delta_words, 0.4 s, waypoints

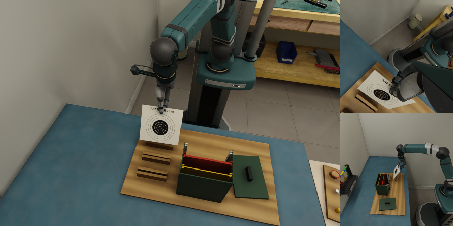R -11 571 503, -7 87 -49, 21 50 84, 0, tips 15 39 123, 23 51 125, 7 53 124. Base. Camera 757, 2 76 65, 100 -3 0

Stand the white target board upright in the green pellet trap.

R right 5 up 37 away 25 cw 1t501508497i499495498m500497498 B500500500
